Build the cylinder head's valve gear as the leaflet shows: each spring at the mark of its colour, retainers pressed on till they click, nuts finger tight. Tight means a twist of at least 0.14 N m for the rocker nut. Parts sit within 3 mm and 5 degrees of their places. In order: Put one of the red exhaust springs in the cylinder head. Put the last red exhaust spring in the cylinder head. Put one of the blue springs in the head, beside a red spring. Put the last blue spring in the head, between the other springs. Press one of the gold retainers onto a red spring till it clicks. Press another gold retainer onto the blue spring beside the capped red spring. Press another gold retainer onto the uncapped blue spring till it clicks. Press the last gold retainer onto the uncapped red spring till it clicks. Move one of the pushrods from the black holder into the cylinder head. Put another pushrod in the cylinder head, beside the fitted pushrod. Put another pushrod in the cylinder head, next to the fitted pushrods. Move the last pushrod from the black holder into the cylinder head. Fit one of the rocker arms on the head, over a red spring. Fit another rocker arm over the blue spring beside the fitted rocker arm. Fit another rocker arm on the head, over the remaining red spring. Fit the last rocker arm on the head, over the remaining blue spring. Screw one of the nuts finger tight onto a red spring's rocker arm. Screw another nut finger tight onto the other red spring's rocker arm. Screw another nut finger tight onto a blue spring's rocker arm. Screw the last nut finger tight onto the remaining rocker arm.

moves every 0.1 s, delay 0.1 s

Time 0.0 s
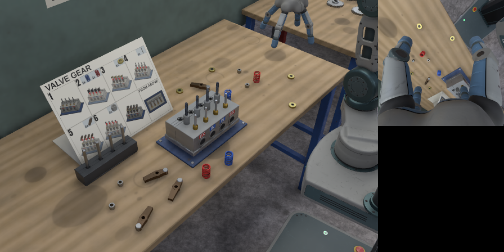C541 R588674572500600500442500419160t500407658i593500658m500593658r407500658e636618519

hold
R500497500
R500491500e500491500
R500486500e500484500
R500486500e501484500
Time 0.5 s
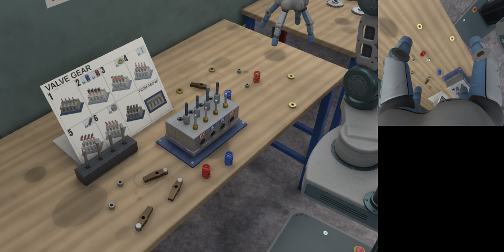C541 R588672572500600500442500419160t500407658i593500658m500593658r407500658e636617519

R500492500e500491500
hold
hold
R496505506500501500500t500502500i498500500m500498500r502500500
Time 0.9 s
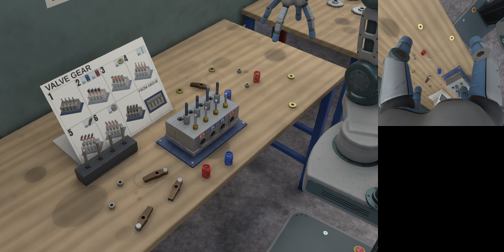C541 R588669572500600500442500419160t500407658i593500658m500593658r407500658e636612519

R492512514500504500500t500512500i488500500m500488500r512500500
R487525522500507500500e488508518
R485534527501510500500t500511500i489500500m500489500r511500500e485510522
R485541528501514500500t500511499i490500499m500490499r510500499
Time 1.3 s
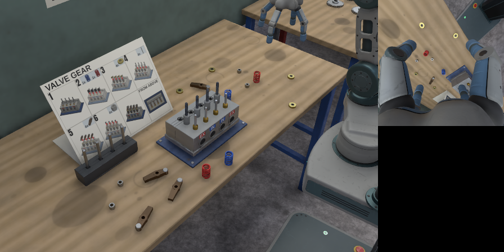C541 R584677579500600499436500423146t500418658i583500658m500583658r417500658e632614524

R485546527501517500500t500511500i489500500m500489500r511500500
R485548526501517500500t500511500i489500500m500489500r511500500
R485548526501517500500t500512500i489500500m500489500r511500500
R486548524501517501500t500511500i489500500m500489500r511500500
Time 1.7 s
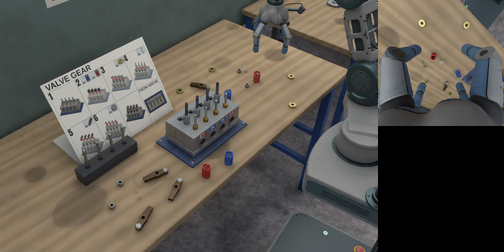C541 R577699592501600499418500443119t500432658i570500658m500570658r430500658e621621538

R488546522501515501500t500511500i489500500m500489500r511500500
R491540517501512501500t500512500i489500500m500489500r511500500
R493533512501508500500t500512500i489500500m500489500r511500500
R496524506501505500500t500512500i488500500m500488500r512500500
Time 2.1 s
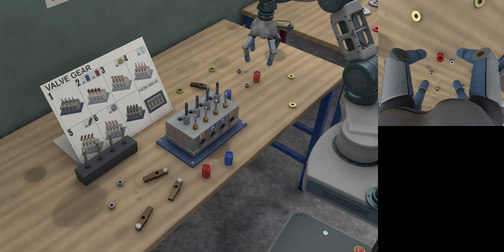C541 R573715599500600499409500458095t500445658i559500658m500559658r441500658e615627545

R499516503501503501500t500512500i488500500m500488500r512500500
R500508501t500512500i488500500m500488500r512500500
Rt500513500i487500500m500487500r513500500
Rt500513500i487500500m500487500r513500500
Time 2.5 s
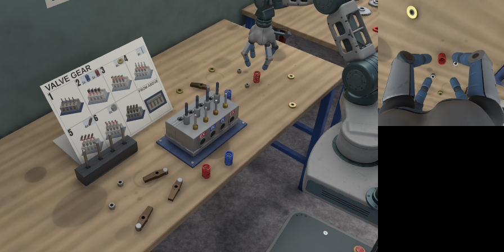C541 R572721601500600500408500462067t500460658i545500658m500545658r454500658e613630547

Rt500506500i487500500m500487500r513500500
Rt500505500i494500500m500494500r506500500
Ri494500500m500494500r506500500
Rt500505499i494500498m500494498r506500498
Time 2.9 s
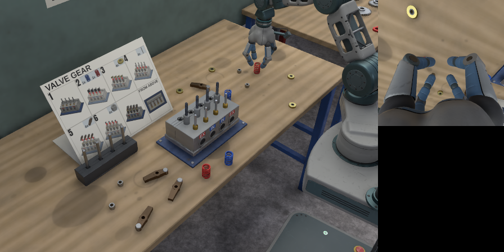C541 R572721600500600500408500461045t500469658i533500658m500533658r467500658e613629547

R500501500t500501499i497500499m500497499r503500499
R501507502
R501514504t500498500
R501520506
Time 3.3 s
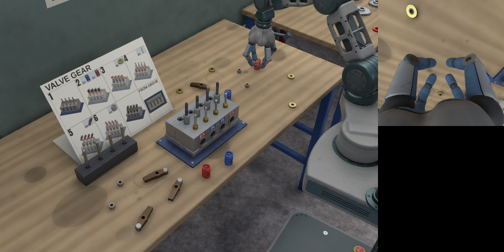C541 R572723601500600500408500461039t500471657i529500657m500529657r471500657e613630548

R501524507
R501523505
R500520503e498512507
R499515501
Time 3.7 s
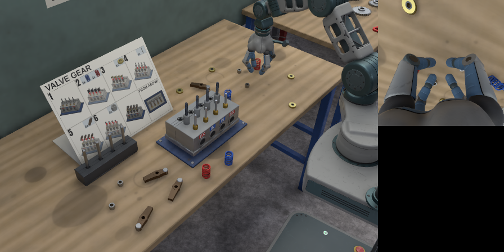C541 R572734603500600500408500461040t500470657i530500657m500530657r470500657e611636552

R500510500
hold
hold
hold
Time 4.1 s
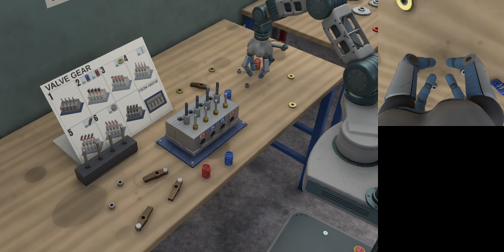C541 R572736603500600500408500461040t500470657i530500657m500530657r470500657e610637553

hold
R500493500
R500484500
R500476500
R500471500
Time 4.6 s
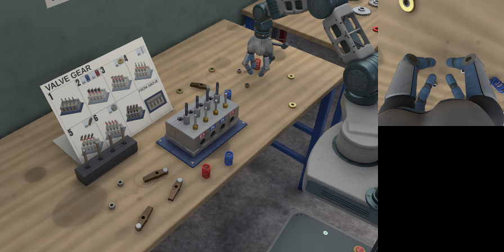C541 R572733604500600500408500461040t500470657i530500657m500530657r470500657e611635552

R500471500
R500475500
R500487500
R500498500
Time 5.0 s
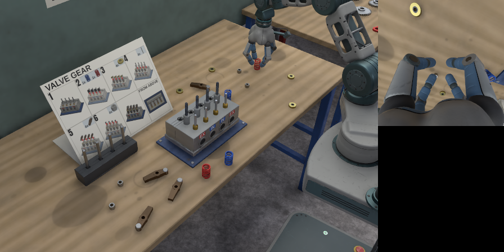C541 R572721603500600500408500461040t500470657i530500657m500530657r470500657e613631549

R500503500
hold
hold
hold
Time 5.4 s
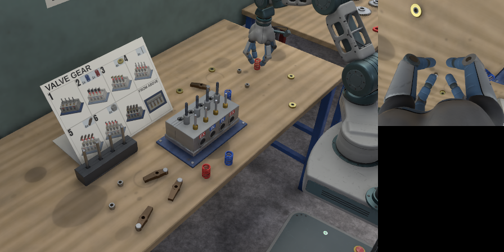C541 R572721604500600500408500461040t500470657i530500657m500530657r470500657e613631549

R500494500t500487500i513500500m500513500r487500500
R500488500t500475500i525500500m500525500r475500500
R500481500t500470501i535500500m500535500r465500500
R499476499t500472500i529500500m500529500r471500500
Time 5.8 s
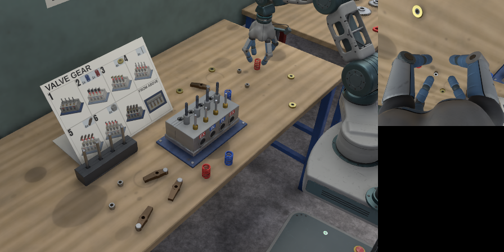C541 R572718604500600500408500461071t500454657i544500657m500544657r456500657e613630548

R499476499t500483500
R500479500
R501485501
R500490500
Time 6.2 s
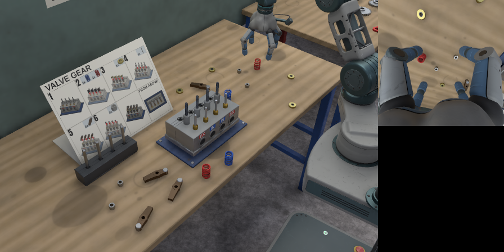C541 R572707604500600500408500462116t500432658i567500657m500567657r433500657e614627546

R499495500
hold
hold
R501502506
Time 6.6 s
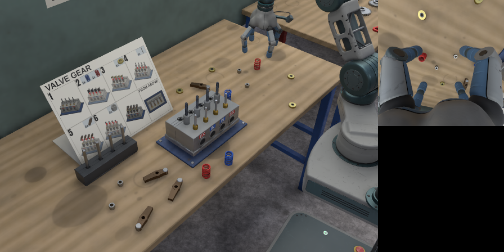C541 R572706604500600500408500461117t500432658i568500657m500568657r432500657e614627546

R502505513
R504512522
R504517529
R505520531
